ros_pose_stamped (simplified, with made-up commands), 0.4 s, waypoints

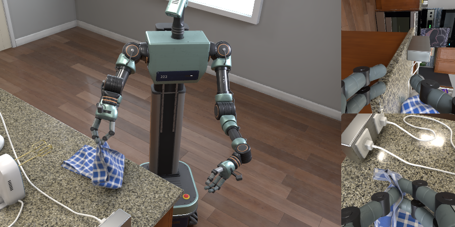R 619 -407 1164, 61 -27 -74, -40 -92 1, 0, tips 0 -7 146, 12 7 147, -12 5 146. L 726 39 966, 53 -81 -24, 10 -22 97, 28, tips 0 23 145, 12 -22 146, -12 -22 146. Camera 1742 -362 2061, -81 17 -56, 17 98 6
right_pose: {position: {x: 0.6189, y: -0.4070, z: 1.1638}, orientation: {x: 0.913, y: -0.190, z: 0.352, w: 0.076}}
right_gripper: {position: 0.0000}
right_thumb: {thumb_x: 0.0000, thumb_y: -0.0071, thumb_z: 0.1457}
right_index: {index_x: 0.0115, index_y: 0.0069, index_z: 0.1472}
right_middle: {middle_x: -0.0115, middle_y: 0.0046, middle_z: 0.1462}
left_pose: {position: {x: 0.7264, y: 0.0388, z: 0.9665}, orientation: {x: 0.759, y: 0.211, z: 0.186, w: 0.588}}
left_gripper: {position: 0.0280}
left_thumb: {thumb_x: 0.0000, thumb_y: 0.0230, thumb_z: 0.1454}
left_index: {index_x: 0.0115, index_y: -0.0222, index_z: 0.1465}
left_middle: {middle_x: -0.0115, middle_y: -0.0222, middle_z: 0.1464}

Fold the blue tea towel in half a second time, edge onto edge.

right_pose: {position: {x: 0.5833, y: -0.4467, z: 1.1591}, orientation: {x: 0.875, y: -0.294, z: 0.362, w: 0.128}}
right_thumb: {thumb_x: 0.0000, thumb_y: 0.0046, thumb_z: 0.1403}
right_index: {index_x: 0.0115, index_y: -0.0037, index_z: 0.1426}
right_middle: {middle_x: -0.0115, middle_y: -0.0037, middle_z: 0.1424}
left_pose: {position: {x: 0.7261, y: 0.0396, z: 0.9660}, orientation: {x: 0.759, y: 0.211, z: 0.186, w: 0.588}}
left_thumb: {thumb_x: 0.0000, thumb_y: 0.0229, thumb_z: 0.1454}
left_index: {index_x: 0.0115, index_y: -0.0228, index_z: 0.1461}
left_middle: {middle_x: -0.0115, middle_y: -0.0228, middle_z: 0.1465}
